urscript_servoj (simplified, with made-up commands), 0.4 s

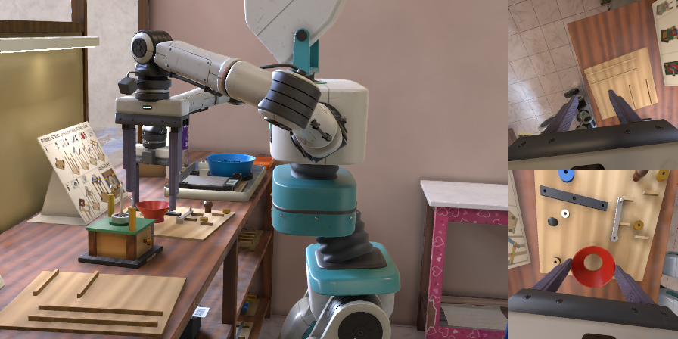R joints 100 55 -109 102 -87 79 -27, 464 -288 76, 0 0 -100, -96 29 0, 102. L joints 147 70 -125 110 -67 103 113, 370 370 273, 0 0 -100, 97 -24 0, 75. Torso joints 321. Base. Camera 170 1712 573, 1 -98 -19, -100 -1 3
right: servoj([1.7461, 0.9527, -1.8960, 1.7719, -1.5099, 1.3756, -0.4775])
right: rq_move(52)
left: servoj([2.5617, 1.2264, -2.1797, 1.9160, -1.1736, 1.7935, 1.9668])
left: rq_move(106)
set_torso([0.321])
set_base([0.000, 0.000, 0.0000])

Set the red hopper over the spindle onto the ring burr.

right: servoj([1.8825, 0.8417, -1.8426, 1.7458, -1.3778, 1.5019, -0.4143])
right: rq_move(60)
